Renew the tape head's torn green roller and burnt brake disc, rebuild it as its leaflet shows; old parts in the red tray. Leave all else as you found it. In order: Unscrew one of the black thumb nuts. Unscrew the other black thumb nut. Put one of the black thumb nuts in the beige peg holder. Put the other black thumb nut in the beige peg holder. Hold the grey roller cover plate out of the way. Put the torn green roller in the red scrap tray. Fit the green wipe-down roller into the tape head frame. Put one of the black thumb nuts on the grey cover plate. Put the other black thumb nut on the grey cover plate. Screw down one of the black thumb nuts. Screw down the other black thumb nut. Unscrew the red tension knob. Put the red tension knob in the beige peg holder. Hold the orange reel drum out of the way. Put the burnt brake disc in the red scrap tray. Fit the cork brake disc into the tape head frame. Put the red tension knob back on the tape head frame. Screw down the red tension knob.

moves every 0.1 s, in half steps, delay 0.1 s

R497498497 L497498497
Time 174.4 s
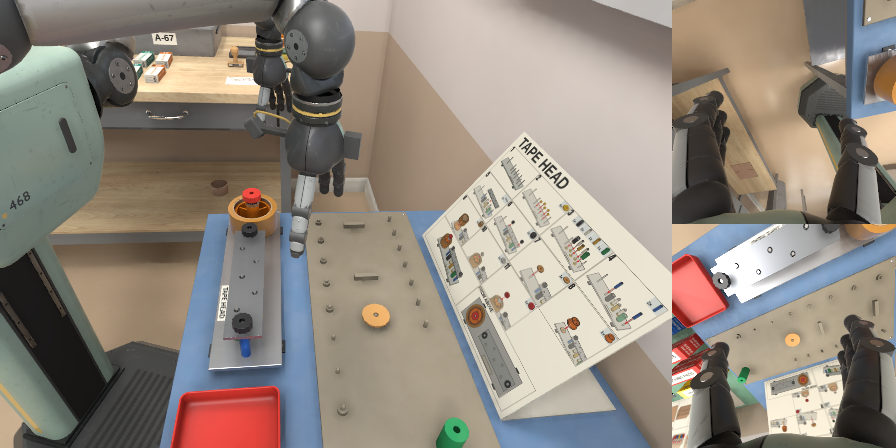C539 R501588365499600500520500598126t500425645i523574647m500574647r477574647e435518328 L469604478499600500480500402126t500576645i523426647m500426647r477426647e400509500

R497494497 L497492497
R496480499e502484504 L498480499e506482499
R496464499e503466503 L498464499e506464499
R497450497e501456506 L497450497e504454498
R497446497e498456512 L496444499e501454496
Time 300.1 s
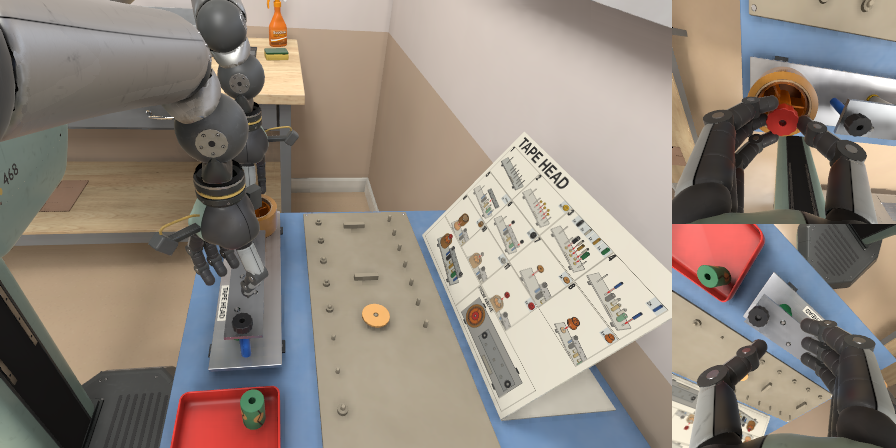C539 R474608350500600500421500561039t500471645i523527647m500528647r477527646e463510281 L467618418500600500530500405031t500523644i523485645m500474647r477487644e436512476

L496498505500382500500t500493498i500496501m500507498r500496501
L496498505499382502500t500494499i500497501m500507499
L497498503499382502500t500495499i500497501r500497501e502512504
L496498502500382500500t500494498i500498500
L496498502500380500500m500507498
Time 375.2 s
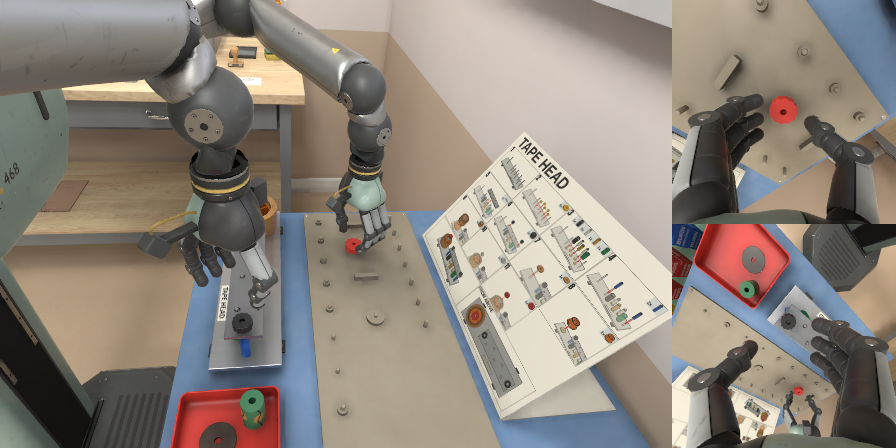C539 R478597337500600500420500560062t500460645i523539646m500539647r477539646e453505269 L522632409500600500427499569046t500533645i523469647m500469647r477468647e462538446

hold
L497510500
L498522499500500500500
L497528500
L497524500
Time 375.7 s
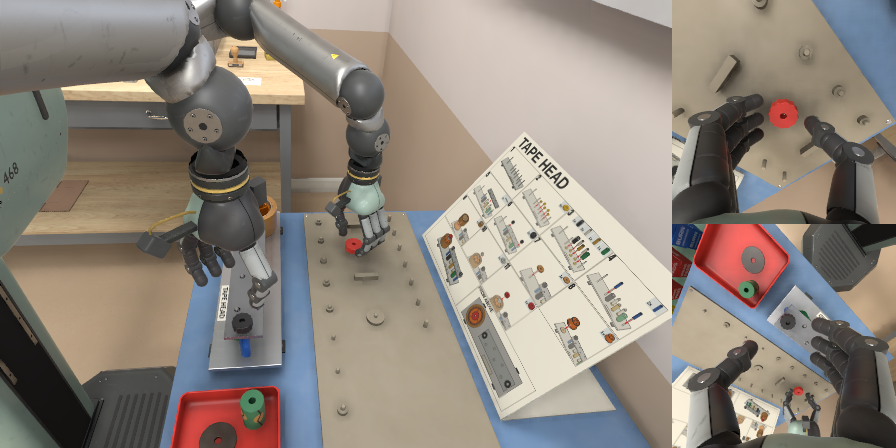C539 R478597337500600500420500560062t500460645i523539646m500539647r477539646e453505269 L522636409500600500427500569046t500533645i523469647m500469647r477468647e463540446

L497514500
L497504500
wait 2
Lt500498500i500502500m500502500r500502500
Lt500495500i500505500m500505500r500505500
hold
Lt500495500i500505500m500506500r500505500
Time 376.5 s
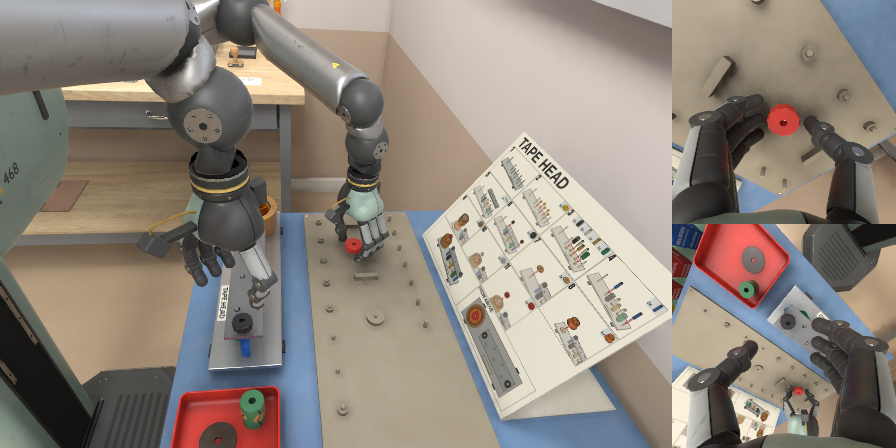C539 R478597337500600500420500560062t500460645i523539646m500539647r477539646e453505269 L522639409500600500427500569044t500532645i523470647m500470647r477470647e463542446

Lt500495500i500505500m500506500r500505500
Lt500495500i500505500r500505500
Lt500497500i500501500m500501500r500501500
Lt500494498i500501499m500503498r500501499
Lt500491497i500502499m500505498r500502499
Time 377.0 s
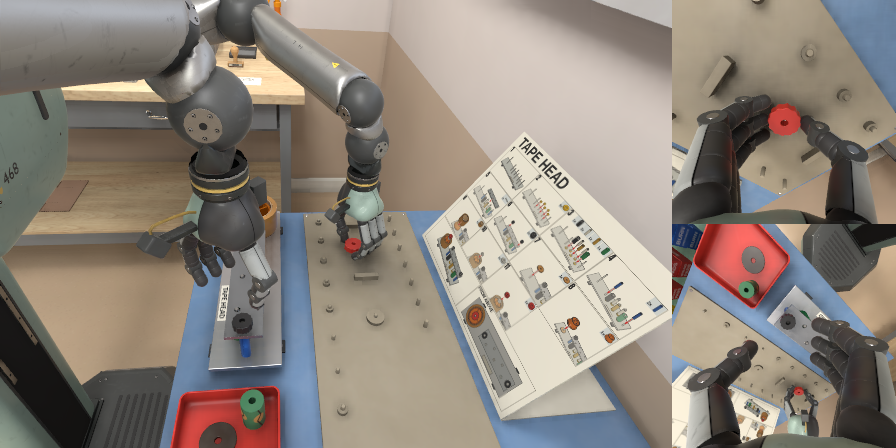C539 R478597337500600500420500560062t500460645i523539646m500539647r477539646e453505269 L522638409500600500427500569034t500527645i523477647m500475647r477477647e463542446

L497496500m500506498r500503499
L496484502500498500500t500491497i500503499m500509498r500504499
L492468501500496500500t500493498
L469450506500488500500i500502500m500510498
L441438512500478500500e475446547
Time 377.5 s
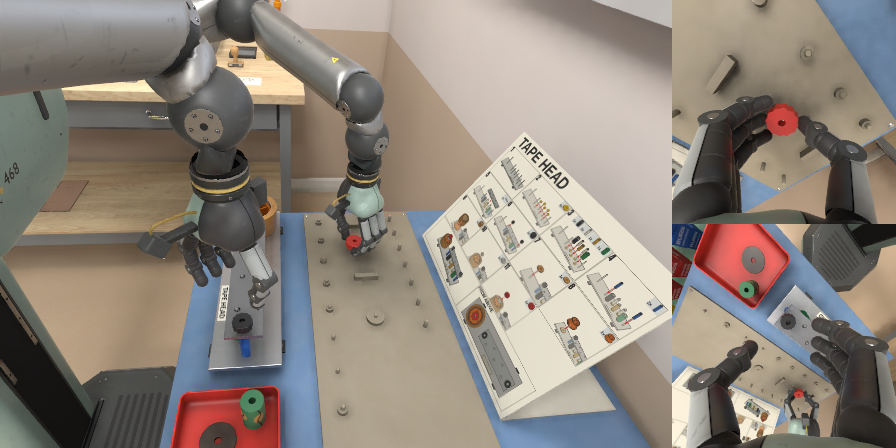C539 R478597337500600500420500560062t500460645i523539646m500539647r477539646e453505269 L522635409500600500427500568032t500524644i523479645m500474647r477480645e463540447

L421438515500472500500e465434556
L405444518500470500500e459442562
L401450520499470502500e456448560
L402452519499470502500e453450555
L400456519500468503500e454464553
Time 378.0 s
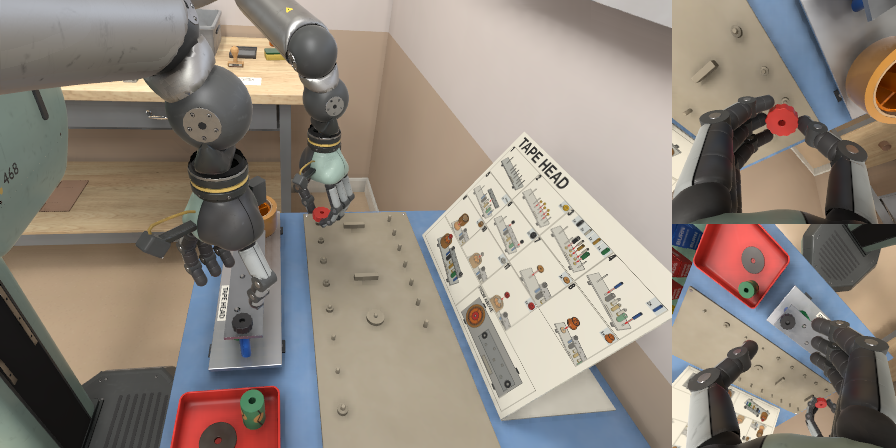C539 R478597337500600500420500560062t500460645i523539646m500539647r477539646e453505269 L501621413501600500412501548032t500524644i523480645m500474647r477481645e452525463

L401458517500468503500e454472550
L400462519500468503500e448462545
L401470520499470502500i500501500m500511497r500501500e449468541
L419488514499476502500
L446506510500482503500
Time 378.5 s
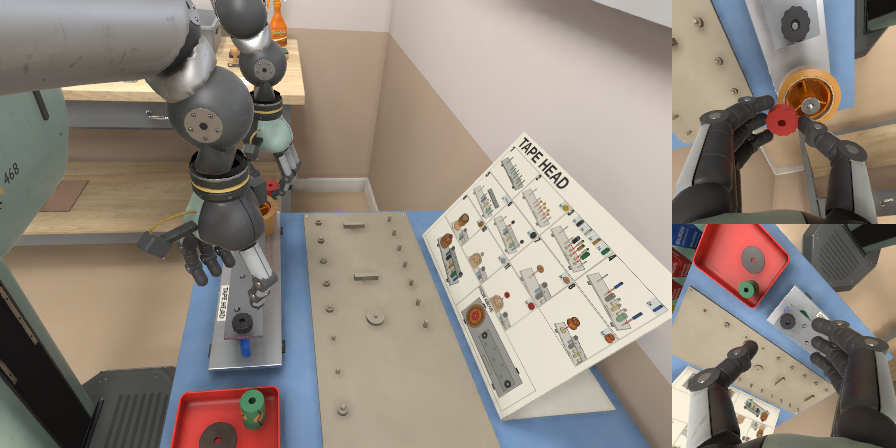C539 R478597337500600500420500560062t500460645i523539646m500539647r477539646e453505269 L475610417501600500402501520032t500524644i523481645m500474647r477481645e438515477

L473510504
hold
L498500499
L497498500500500500500
L496500499
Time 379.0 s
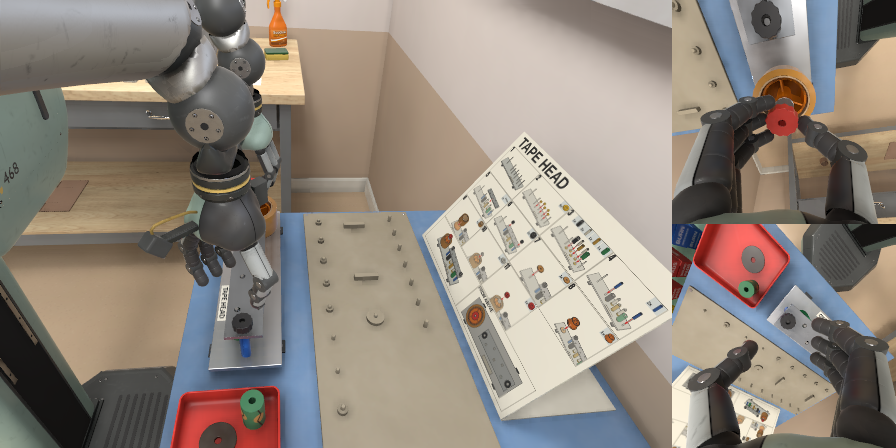C539 R478597337500600500420500560062t500460645i523539646m500539647r477539646e453505269 L468612419500600500401500513032t500524644i523481645m500474647r477482645e436516480

L496506499
L498514499
L498514499
L497510500
L497504500
